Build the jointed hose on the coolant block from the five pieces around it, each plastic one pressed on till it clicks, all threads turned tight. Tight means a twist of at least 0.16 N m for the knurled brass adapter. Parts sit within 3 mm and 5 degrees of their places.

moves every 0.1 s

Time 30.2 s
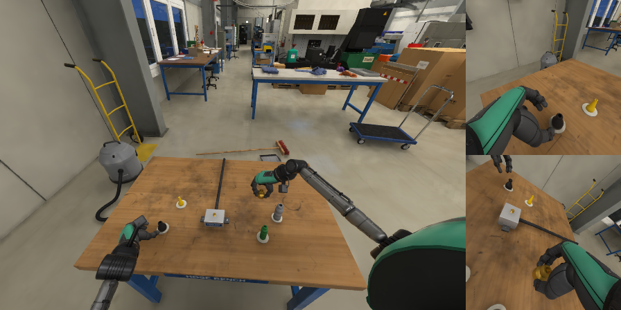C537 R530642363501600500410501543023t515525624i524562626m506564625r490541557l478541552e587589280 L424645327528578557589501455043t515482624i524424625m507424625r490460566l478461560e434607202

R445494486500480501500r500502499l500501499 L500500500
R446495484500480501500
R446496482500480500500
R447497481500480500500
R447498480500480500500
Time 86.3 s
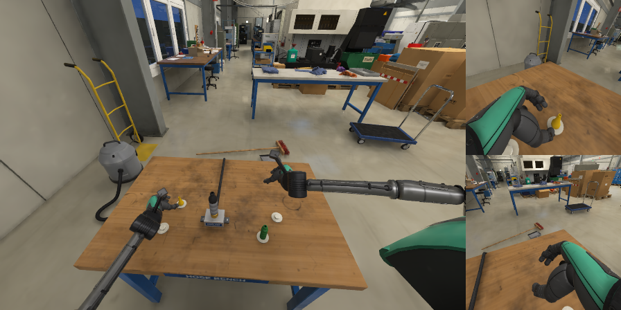C537 R540620366456579543570500571045t515517624i524577626m506577625r490540566l478539560e610550286 L435645356539571558583500445043t515482624i523425625m507424625r490460566l479461560e421603231

R494499499500499500500
R485498498501496500500
R473497497501492500500
R462496495501490500500e490515507
R453494492502488500500e487522507
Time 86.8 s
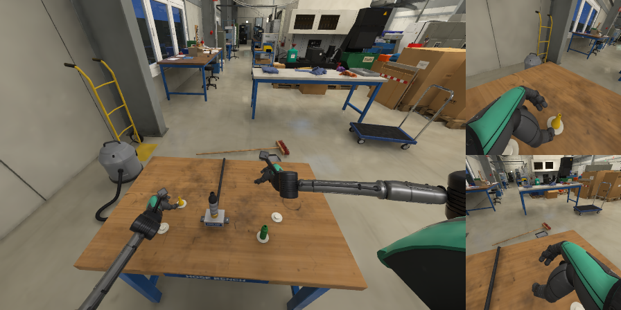C537 R528619365452579539562499579045t515517624i524577626m506577625r490540566l478539560e607554289 L435645356538571558583500445043t515482624i523425625m507424625r490460566l479461560e422603231

R447493488502487501500e485528505
R443489487503486502500e482531504
R444486486503487503500e480535500
R448484485504488504500e479540494
R456482486504490505500e479543488
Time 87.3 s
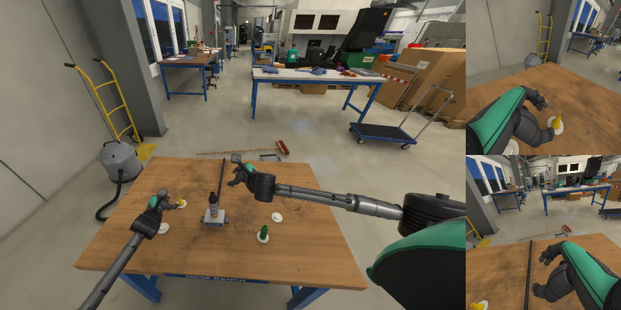C537 R499612358441574531542497591045t515517624i524577626m506577625r490540566l478539560e598571289 L435645356539571558583500445043t515482624i523425625m507424625r490460566l479461560e422602231

R466482489504494505500e478544481
R480483494503498505500e477544474
R495486499502501504500e478542467
R511494503501505503500e480540461
R525501506500508501500e480535457
